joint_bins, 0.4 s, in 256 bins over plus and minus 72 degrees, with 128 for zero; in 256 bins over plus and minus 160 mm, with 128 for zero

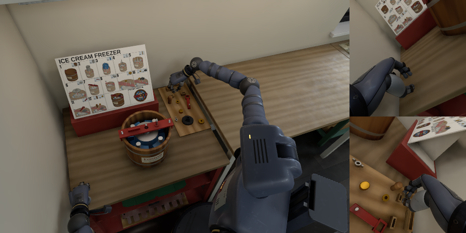R joints 74 77 -78 67 114 -56 -59, 553 -561 92, 9 -11 -99, 79 61 0, 8, tips 15 35 124, 24 57 126, 6 57 125, -10 42 56, -22 42 51. L joints 73 49 -90 85 97 -21 -21, 647 169 42, 24 -24 -94, -66 67 -34, 24, tips 15 -27 124, 24 -66 126, 7 -66 125, -10 -40 66, -21 -40 59. Torso joints 574. Base. Camera 203 355 1063, 22 -59 -78, -91 -42 6

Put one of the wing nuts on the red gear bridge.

146 133 119 160 110 128 164 0 128 128 128 128 128 128 128 128 128 128 128 128 128 128 128 128 128 128 128 128 128 128 65 128 128 128 128 128 128 128 128 128 128 128 128 128 128 128 127 128 128 128
